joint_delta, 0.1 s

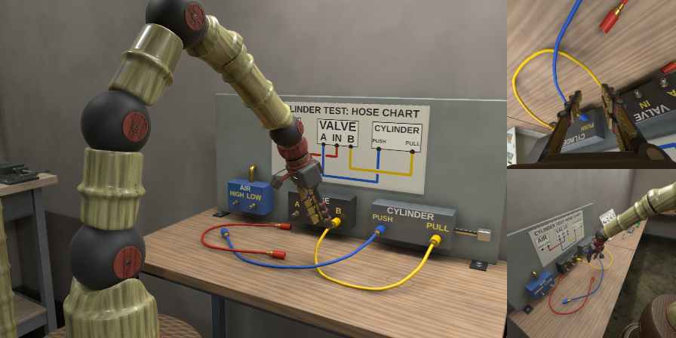R joints 24 9 18 104 -19 25 42, 593 -289 122, 33 -29 -90, 76 65 6, 42. Torso joints 128. Base. Camera -592 -462 513, 93 29 -21, 30 -96 -1

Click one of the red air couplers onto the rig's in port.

R455483505522420526706500 T498 B500500500
